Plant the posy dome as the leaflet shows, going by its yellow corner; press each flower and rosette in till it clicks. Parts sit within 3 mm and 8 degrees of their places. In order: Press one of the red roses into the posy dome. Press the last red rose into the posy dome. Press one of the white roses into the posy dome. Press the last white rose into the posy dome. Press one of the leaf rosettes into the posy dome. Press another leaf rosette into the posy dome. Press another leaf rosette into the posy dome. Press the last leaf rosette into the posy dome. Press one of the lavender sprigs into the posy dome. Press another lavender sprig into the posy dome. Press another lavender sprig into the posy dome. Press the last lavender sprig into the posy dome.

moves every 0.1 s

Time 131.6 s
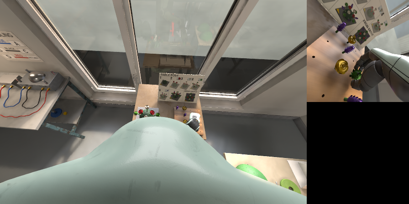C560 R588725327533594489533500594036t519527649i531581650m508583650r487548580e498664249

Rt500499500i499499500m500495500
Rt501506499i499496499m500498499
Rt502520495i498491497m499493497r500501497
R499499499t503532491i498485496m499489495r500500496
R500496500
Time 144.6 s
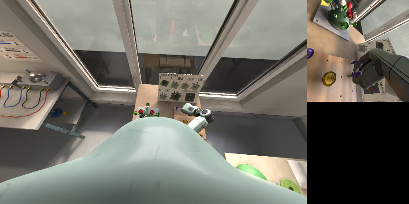C560 R571709345523594524426501567013t519540648i531571650m508572649r487551567e516661262

R492484504495500506500i497483494
R487485508493500509500t505532487i497483493m499486493
R480488511490500512500
R475492513489500514500i497482493
R472496514489501515500m500486494
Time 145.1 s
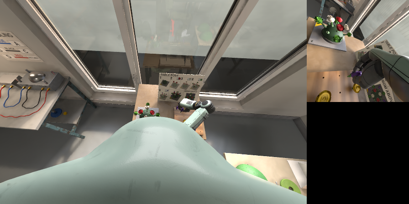C560 R560703350502600508427497568013t519540648i531571650m507572649r487551567e522659270

R471499515489501515500
R470502515489500514500
R469504515489500514500
R468505516490500514500
R468506516490501514500
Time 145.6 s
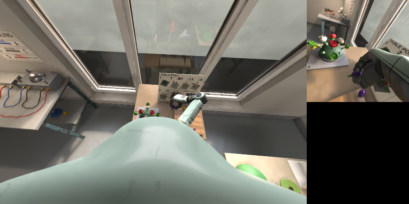C560 R541705358475596486429492569013t519540648i531571650m507572649r487551567e526654281

R466507516489501514500
R464508517490500514500
R462508517490501514500
R460509515490501514500
R461510512491501513500
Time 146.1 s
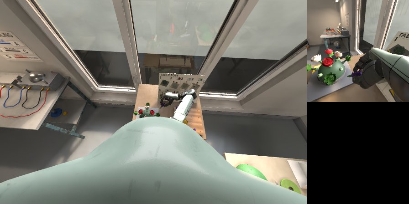C560 R519709365451581467432488572013t519540648i531571650m507572649r487551567e527648294

R464509508492501511500
R473509501496501506500
R482508496499501502500
R491505496500501501500
hold
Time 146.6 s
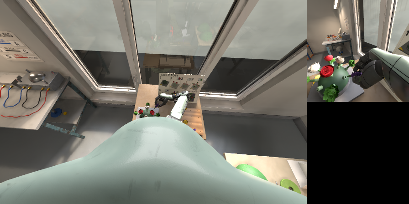C560 R508713366444574462433487574013t519540648i531571650m507572649r487551567e524647297

hold
hold
hold
R499500498
R498501497
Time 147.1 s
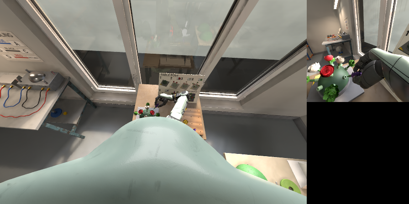C560 R508713365444574463434487574013t519540648i531571650m507572649r487551567e524648297

R497502497
R497503497
R497503497
R496503497
R496503497
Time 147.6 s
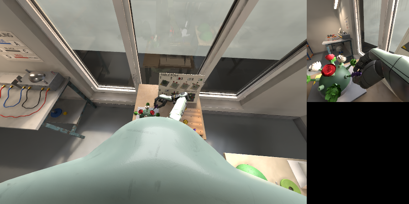C560 R506714363444574463434487574013t519540648i531571650m507572649r487551567e523649295

R496503497
R497503497
R497503497
R497502497
R497502497
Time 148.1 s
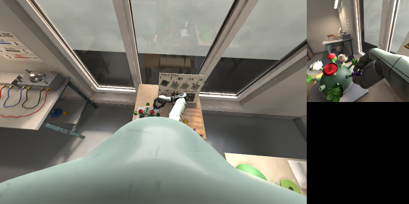C560 R504716362444574463434487574013t519540648i531571650m507572649r487551567e521650293

hold
R500500500t505531488i496481493
hold
hold
hold
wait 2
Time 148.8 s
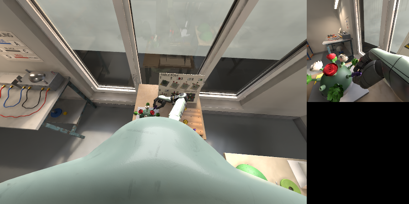C560 R504715362444574463434487574013t519540648i530571650m507572649r487551567e521650293

R500501500t505529489i497482492m500487494
R500501500501500500500t502515496i499491497m500494498
Rt499500500i501500500m499500500
Rt500499500i500501500m500501500
hold
Rt500500499i499501500m500501500
R501500500t500499500i499501500m500501500
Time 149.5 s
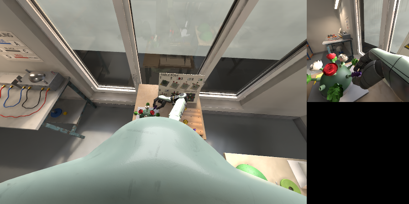C560 R504716362444574463434486573018t519537648i530574650m507574650r487551567e521651293

R505497503t500495500i499506500m500505500r500499501
R510493506t500491500i500510499m500510500r500498506
R514489507501500500500t500493500i501510499m501509500r500498509
R517488504502500499500i501504500m501504500r500498509
R521486499504502497500r500499506
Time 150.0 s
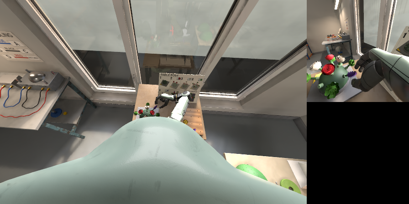C560 R511711364445576465434485574035t519530648i531584650m508583650r487548577e524649295

R526485493507503495500r500500504
R530487484509504493500i500499500r500500502
R533490478510504492500
R535493472511504491500
R537496469511505489500
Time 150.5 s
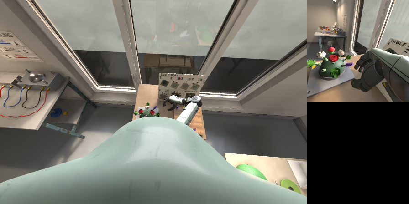C560 R528705356454587484437481576035t519529648i531583650m508583650r487548579e523656279

R538499467510505488500
R538502467510504487500
R538504468509504487500
R537506468507504486500
R537506468506504486500
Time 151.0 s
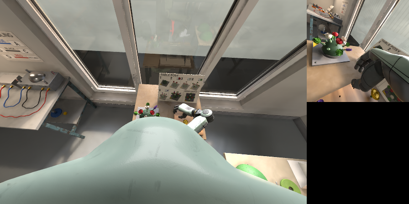C560 R552707337479598506440482578035t519529648i531583650m508583650r487548579e518660264

R537506468506504485500
R537505468505504484500
R537505467504504484500
R537505468503504484500
R536505468502504484500
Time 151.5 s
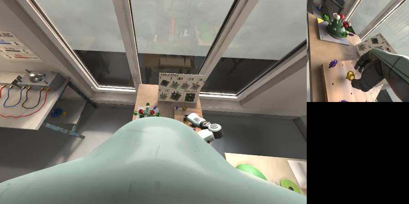C560 R574709320508598516443491582035t519529648i531583650m508583650r487548579e513662255

R532506470501504486500
R528508474500503488500
R521510482499502491500
R512512489499501495500
R506509495
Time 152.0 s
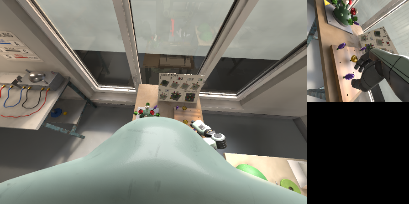C560 R587714309524596517446499584035t519529648i531583650m508583650r487548579e511663252

hold
hold
R499504500499500500500
R499509501
R500512501
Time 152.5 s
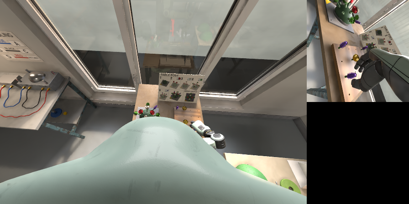C560 R587717309524596516446500584035t519529648i531583650m508583650r487548579e511663253

R500513500t500501500i500498500m500499500
R500513500t500504500i500494500m500496500
R500510500
R499507500t500504500i500494499m500496500
R500504500t500503500i500494499m500495500
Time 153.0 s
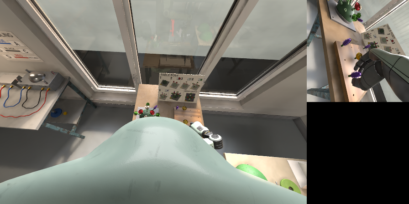C560 R587723309524596516446500584025t519533648i531576650m508578650r487548579e511663253

Rt500503500i500495500
R500500500t500503500m500495500
Rt500503500i500496500m500495500
Rt500501500i500499500m500495500
Rt500499500m500495500
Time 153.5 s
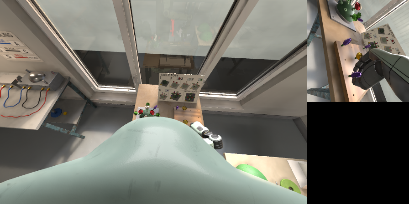C560 R587723309525596516446500584018t519535649i531572650m508572650r487548579e511663253

Rt501512497i499495498m500496498r500500499
R500498500t503525492i498489496m499492495r500500497
R500496500t502522493i498490497m499493496r500500496
R500493500t502521494i498490497m499491496
R500489500t502521493i498488496m500490496r500500497
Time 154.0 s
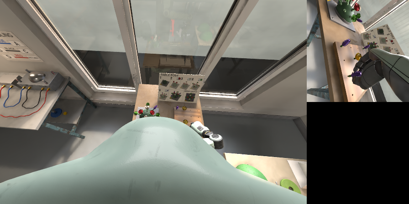C560 R587721309525596516446500584014t520538648i530571650m508571649r487548575e511663253

R500485500t502522492m500490495r500500497
R500482500i498487495r500500497
R500483500t502523492m499489495r500501497
R500486500r500501497
R500492500t502525491i498486495m499488495r500501497
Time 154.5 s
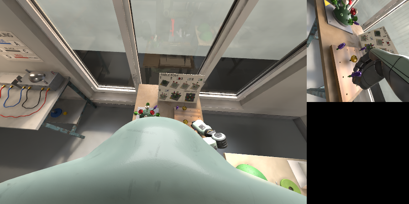C560 R587712309525596516446500584014t520538648i530571650m508571649r487549571e511663253

Rt502526490m499488494r500501497
Rt502527490
Ri497485494m499487494r500502498
R500499500t502528490
R497493500t503529489i497484494
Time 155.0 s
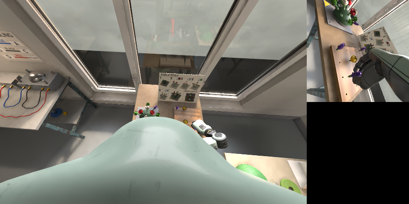C560 R586711309524596516446500584013t519539648i530571650m507571649r487552567e511663253

R493486501502500502500
R483483501506499505500t503530488m500486493
R472484502509498507500
R463487503511498509500
R458491505513498511500
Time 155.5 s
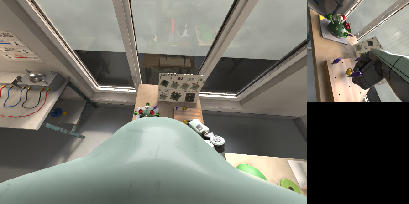C560 R572703311513594530445481581013t519539648i531571650m509571649r487552567e505663250

R455495506514497512500
R455498507514497512500
R455501507514497511500
R454504507514497511500
R454507506513498512500
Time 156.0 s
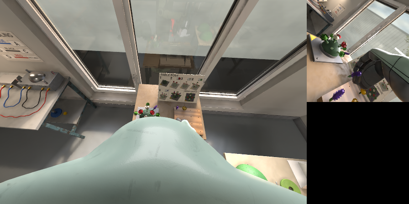C560 R545703316491584554448450569013t519539648i531571650m509571649r487552567e489663247

R455508504513498512500
R454509501514497511500
R454511500514497511500
R455513499514498511500
R456514498513498511500
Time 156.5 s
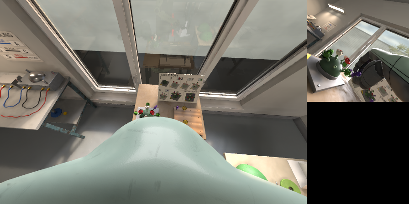C560 R519708317473563573459424550013t519539648i531571650m509571649r487552567e476661243

R459514498512497510500
R464514500510497509500
R474512503506498505500
R483509504502499502500
R492505503
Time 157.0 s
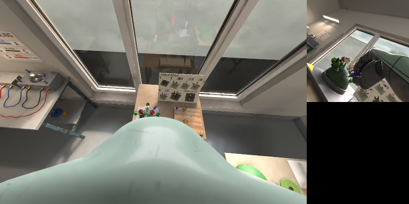C560 R504713318465550579467414539013t519539648i531571650m509571649r487552567e473660240

hold
hold
hold
R500500500
R499500501
R498501502500500501500
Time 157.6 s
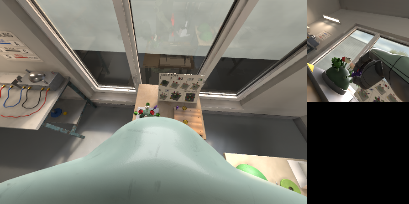C560 R503714319464550579467414539013t519539648i531571650m509571649r487552567e473660240

R498502503
R498502503
R497502503
R497503504
R497503504
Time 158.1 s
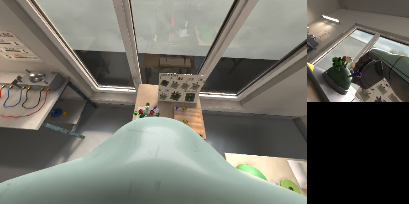C560 R502715321464549579467414539013t519539648i531571650m509571649r487552567e475660238

R497502503
R497503503501500500500
R497503504
R497503504
R500500500
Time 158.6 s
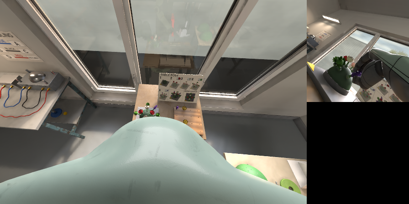C560 R500716323464549580467413538013t519539648i531571650m509571649r487552567e475661238

hold
Rt503529489i497483493
hold
hold
hold
Rt502524492i497487495m499488495
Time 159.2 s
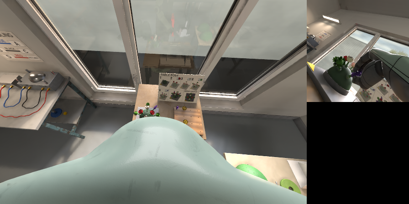C560 R500716322464549579467414538013t519539648i531571650m509571649r487552567e475660238

R500500501500499499500t501509497i499495498m499495498
Rt500499500i500501500m500501500
hold
R500500500i500501500
R501499499t500500499m500501500
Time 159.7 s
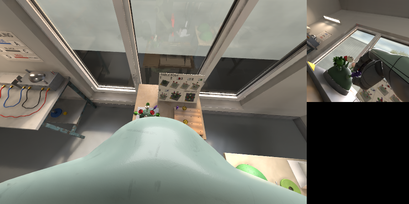C560 R500716322464549579466414538017t520536648i531573650m509573650r487552567e476661238

R505496496t500498500i500502500m500503500
R509492493t500494500i500508500m500508500r500499503
R513489491499500500500t500491501i500512500m500509500r500497507
R517487491498500498500t500494501i499509500r500497508
R522484493495500494500t500498500i499503500r500498508
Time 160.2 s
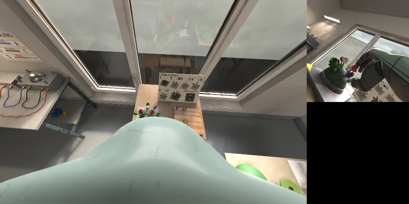C560 R508710318465552578464416540036t519528649i531584650m509582650r487549575e474660241

R527483496491500491500t500501500i500499500r500500506
R530486499489500489500
R531489501489500488500r500500502
R531494502489501487500
R529498503488501487500
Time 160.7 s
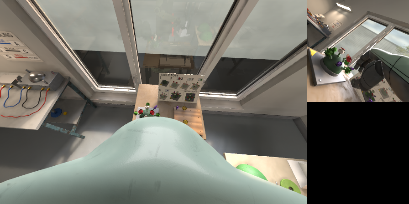C560 R525706317480574564447437557034t520530648i531583650m509583650r487548580e476661243

R526500502488501488500
R524501500488501488500
R523502499488501488500
R522502498488501489500
R521502497487502489500
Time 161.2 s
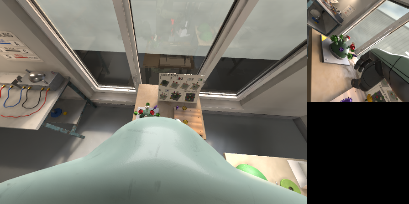C560 R539707316499589545437465570034t520530649i531583650m509583650r487548580e482662243

R519503496487502488500
R517504497487501488500
R516505497488501489500
R515506497489501491500
R513507497491501493500
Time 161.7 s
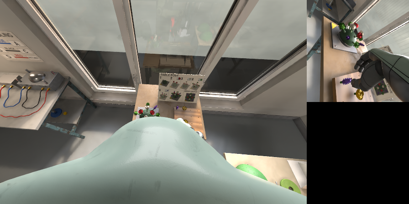C560 R550711313519596523435495576034t520530649i531583650m509583650r487548580e485663243

R510510497494500495500
R506511498
R503507499499500499500
hold
hold
hold
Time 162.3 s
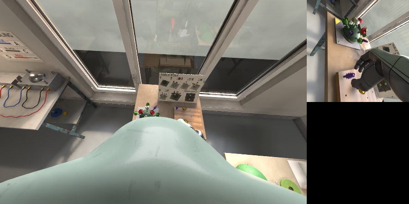C560 R552714312522596519435500576034t520530649i531583650m509583650r487548580e487663243

R499504499501501500500
R499509499
R499512499
R500514500t500501500i500498500m499499500
R500513500t500504500i500495500m499495500
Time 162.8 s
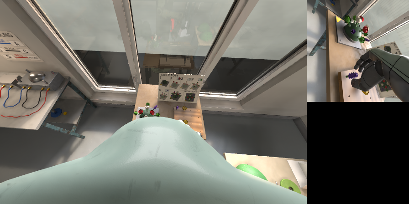C560 R552719312522596519436500576034t520530648i531582650m508583650r487548580e486663243

R500510500
R500507500t500504500i500495500m500495500
R500504500t500504500i500495500m500495500
Ri500495500
Rt500504500i500495500m500495500
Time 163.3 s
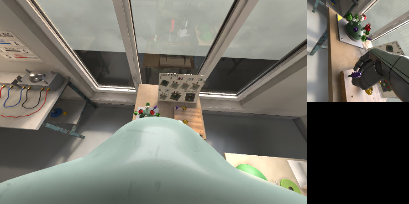C560 R552723312522596519435500576020t520536649i531574650m508575650r487548580e486663243

R500500500t500504500i500495500m500495500
Rt500499500i500494500m500495500
Rt500506499i499497499m500498499
Rt502519494i498492497m500494496r500500497
R500499500t503533488i497488495m499489494r500500496
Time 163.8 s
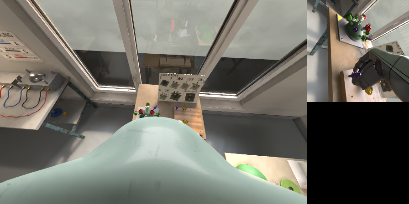C560 R552723312522596519435500576015t520537649i531571650m508571649r487548579e486663243

R500496500t504534486i497485493m499486493
R500492500i497483493m499485493r500500496
R500489500t504532487
R500485500r500500497
R500482500r500501497
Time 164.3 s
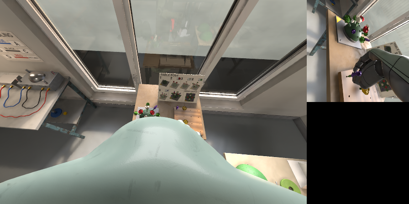C560 R552718312522596519435500576013t520540648i531571650m507572649r487548573e485663243

R501483500
R501486500r500501497
R500492500
Rr500501497
hold
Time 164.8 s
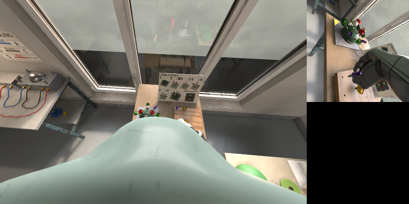C560 R552712312522596519436500576013t520540648i531571650m507572649r487550569e486663243

hold
R498494504500499500500r500502499
R494487509501498500500
R486486519502495501500
R479487528503493501500
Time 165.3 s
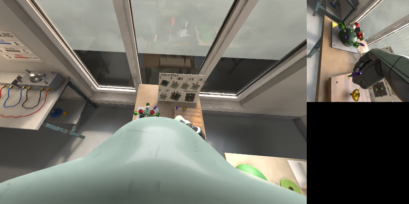C560 R547707318521595522431498573013t520540648i531571650m507572649r487552567e487663243

R473489535502492499500
R469490539501491497500
R469490539500492496500
R471490536499494496500
R471490533498495496500
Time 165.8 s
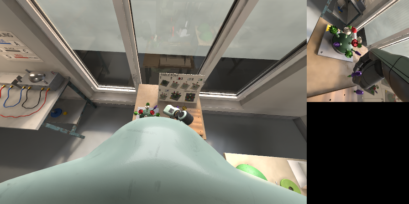C560 R531701338524594523422505563013t520540648i531571650m507572649r487552567e493663243

R471489532496496495500
R471489531495497494500
R471489530494499493500
R471489530492500494500
R469489531491500494500
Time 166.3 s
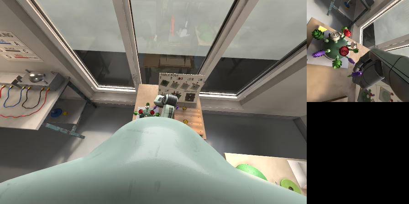C560 R516695355536593511422523559013t520540648i531571650m507572649r487552567e500663255

R467489531490500493500t503531487i496482493
R464489532488501492500
R460491532487502492500
R456493531486502491500
R456498527486502492500
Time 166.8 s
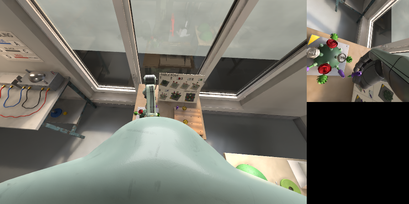C560 R494690371552584486431551551013t520540648i530571650m507572649r487552567e496657285

R457502522487502493500
R461507514488501493500
R464512509489500494500
R466515505490500495500
R468518501491500496500
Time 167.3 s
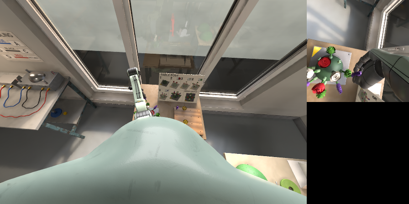C560 R474696377562571467440570538013t520540648i530571650m507572649r487552567e483645305

R471521497491499496500
R474523494492499496500
R477525492493499497500
R481525489493499497500
R487522488495499498500
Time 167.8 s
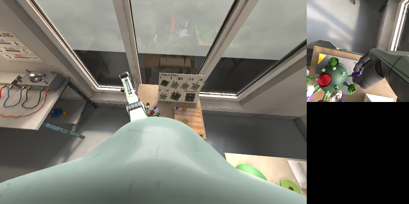C560 R461709372568559457446581524013t520540648i530571650m507572649r487552567e473635314

R494517489498499500500
R499511492
Rt502530488
hold
R500500500500500500500
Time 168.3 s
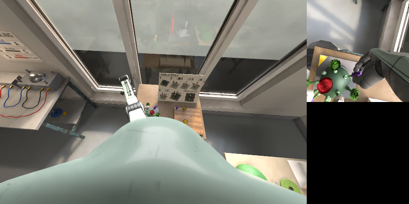C560 R461713369568559457445580524013t519540648i530571650m507572649r487552567e472636314

hold
hold
R501500499
R502501497
R502502496
